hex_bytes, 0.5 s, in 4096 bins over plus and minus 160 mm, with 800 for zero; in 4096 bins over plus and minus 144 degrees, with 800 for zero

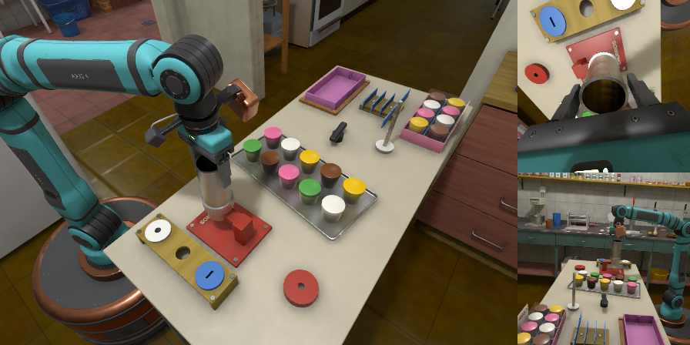R -114 440 423, 0 100 0, -72 0 69, 76. Base. Camera 642, -3 73 69, 100 4 0

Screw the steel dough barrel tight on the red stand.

7FC8008018048004B2500800800800
